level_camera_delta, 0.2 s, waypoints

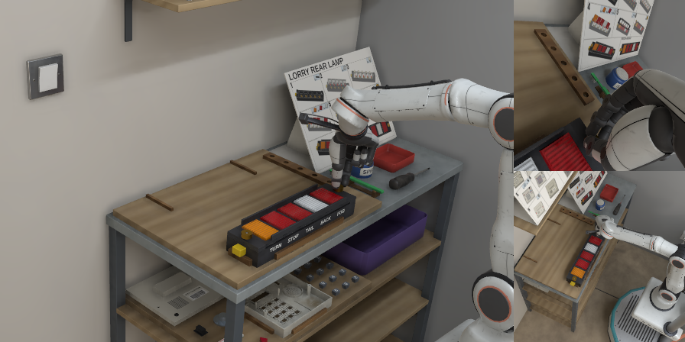R 273 871 1722, -1 100 1, 25 -1 97, 1, tips 27 57 174, 33 77 176, 8 83 178, -14 61 79, -31 59 72. Camera 969, 3 45 89, 100 -7 0

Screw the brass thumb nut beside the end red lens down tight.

R500507497499490499515t494489502i501512501m500506499r500497509l501496509
